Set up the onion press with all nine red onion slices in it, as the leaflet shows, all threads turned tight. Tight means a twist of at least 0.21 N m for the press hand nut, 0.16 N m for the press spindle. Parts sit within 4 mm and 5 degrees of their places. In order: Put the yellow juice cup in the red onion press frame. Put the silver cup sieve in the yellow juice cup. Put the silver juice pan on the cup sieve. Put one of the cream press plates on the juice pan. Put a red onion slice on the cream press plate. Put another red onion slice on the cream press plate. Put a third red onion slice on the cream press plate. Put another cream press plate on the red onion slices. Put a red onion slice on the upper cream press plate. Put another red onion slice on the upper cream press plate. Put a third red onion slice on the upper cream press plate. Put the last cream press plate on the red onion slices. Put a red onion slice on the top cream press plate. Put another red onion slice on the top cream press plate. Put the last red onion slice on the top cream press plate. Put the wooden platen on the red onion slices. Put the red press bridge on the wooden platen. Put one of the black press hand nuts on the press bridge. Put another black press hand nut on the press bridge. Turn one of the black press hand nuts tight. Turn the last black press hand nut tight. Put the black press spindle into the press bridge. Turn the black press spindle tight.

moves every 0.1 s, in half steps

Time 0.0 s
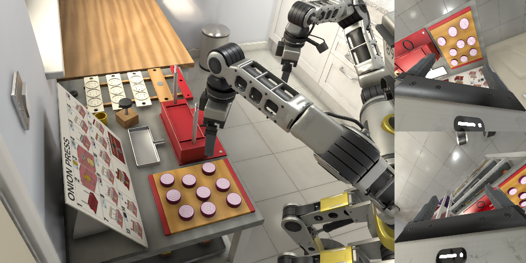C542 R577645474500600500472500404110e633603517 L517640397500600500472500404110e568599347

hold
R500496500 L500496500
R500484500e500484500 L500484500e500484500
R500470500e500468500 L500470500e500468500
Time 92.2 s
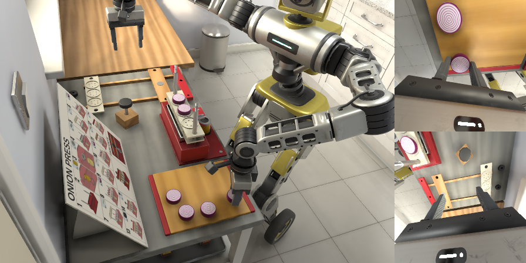C542 R448636498500600500406500467072e478599561 L536691393500600500499500600044e602607389

L494454583500444500500
L492464604500430500500
L491468610500424500500e462458526
L491472612500422500500e454454533
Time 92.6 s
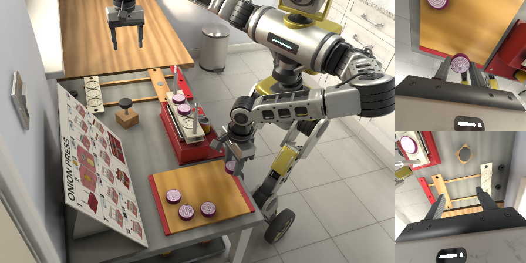C542 R448636498500600500406500467072e478599561 L534683414500600500452500587044e597598393

L489472612500422500500e449456541
L483470609502420500500e446460547
L471466603502420500500
L455460592500422500500
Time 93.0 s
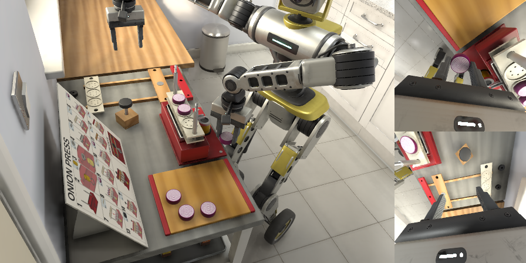C542 R448636498500600500406500467072e478599561 L530676438500600500411500545044e585588404

R500500500 L437456575500424500500
L417456545502436500500
L403460515502450500500
L406480498500462500500
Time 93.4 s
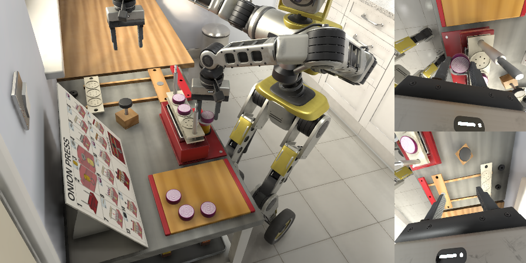C542 R448636498500600500406500467072e478599561 L513666449500600500400500497044e572586417

L422504495500474502500
L456528494500486502500
L487540496
L498528498
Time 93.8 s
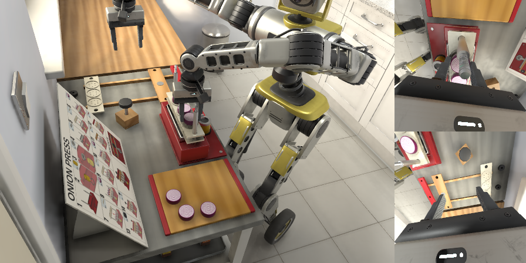C542 R448636498500600500406500467072e478599561 L502671448500600500401500484044e565592421

L500510498
hold
hold
hold
hold
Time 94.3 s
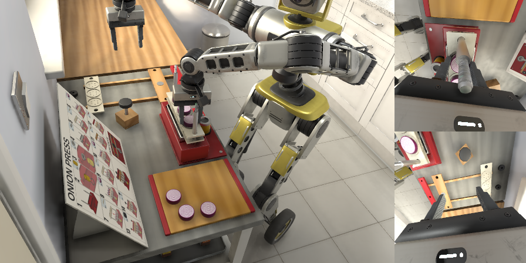C542 R448636498500600500406500467072e478599561 L502672448500600500401500484044e565592421

L500500500500500500514
hold
hold
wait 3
R481522508 L500468500
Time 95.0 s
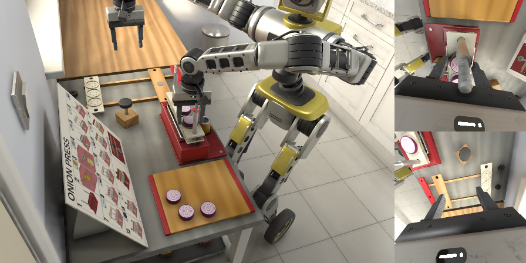C542 R448636498500600500406500467072e478599561 L502672448500600500401500484058e565592421

R458546514 L500432500
R441566522500502500500 L501404494498504500500
R432576526 L503396485498514498500
R426582529500502500500 L510424455494540499500
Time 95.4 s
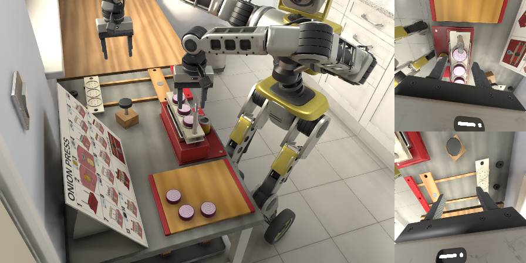C542 R436650502500600500405500467072e476604561 L502653446500600499401500489058e569584422

R424584529e491522483 L516464428488568500500
R426584527500502502500 L520498413486580501500
R427582524 L517516411487582505500
R428580526 L512528414487582507500
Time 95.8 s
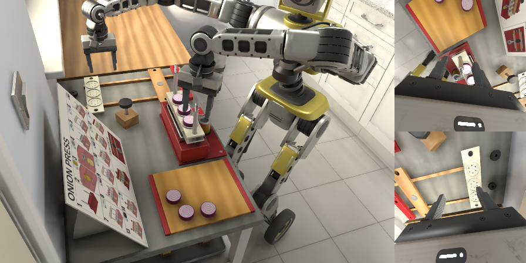C542 R419668509500600500405500469072e474610555 L506650429495599491410499544058e577584412

R431576524498502502500 L508536415487580509500
R445560519 L500548416488580511500
R461540512 L492556418490582512500e539544452
R480518504500500500500 L484566420492582514500
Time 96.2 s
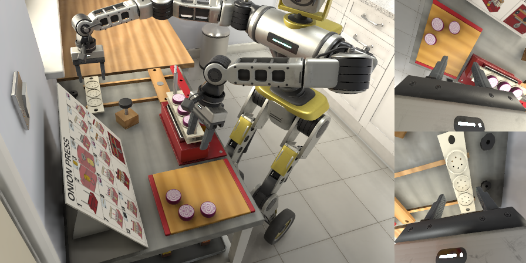C542 R407682513500600500405500470072e472618544 L506660410480597490453500588058e586593400

L475574423494578513500
R500500498 L469578433496572513500
L467576443498562513500
L472560461500544510500
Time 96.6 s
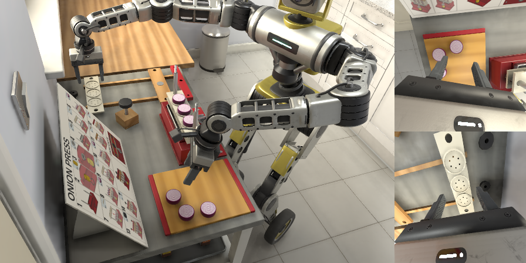C542 R406682513500600500405500470072e472619542 L501675396469595500500500600058e588610394

L481540475501528506500
L490518490500514502500
hold
hold
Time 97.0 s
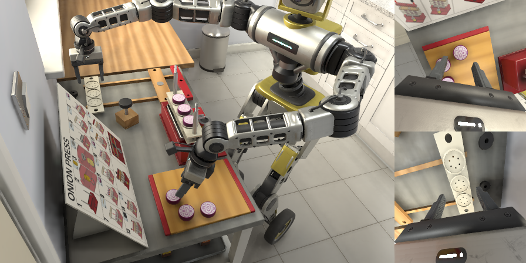C542 R406682513500600500405500470072e472619542 L497682391467594507519500598058e586616394

hold
hold
R502536498 L492520502500502500500
R501568496 L482540503
